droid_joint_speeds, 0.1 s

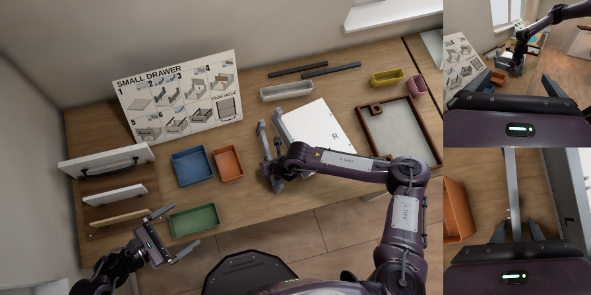R joints 71 40 -100 97 -56 -32 -40, 511 -157 28, 34 -1 -94, -2 -100 0, 46. L joints -36 42 45 139 -68 31 -133, 337 182 313, 35 -90 -27, -93 -36 0, 110. Torso joints 786. Base. Camera 207 117 1261, 32 -9 -94, -25 -97 1

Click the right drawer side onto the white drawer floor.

[0.00, 0.02, 0.00, 0.03, -0.01, -0.01, 0.01, 0.95, 0.00, 0.00, 0.00, 0.00, 0.00, 0.00, 0.00, 0.00, 0.000, 0.000, 0.000, 0.00]
